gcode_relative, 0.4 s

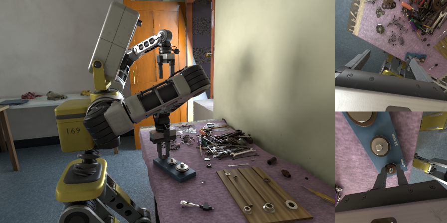R 267 32 43, 0 0 -100, -97 -24 0, 26. L 340 271 373, 0 0 -100, 31 -95 0, 110. Base. Camera 119 -818 472, 19 95 -25, 98 -21 -4

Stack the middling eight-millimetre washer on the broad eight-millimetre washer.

T1 G91 G1 X0.0 Y0.2 Z0.6 A0.0 B0.0 C0.0 S41.2
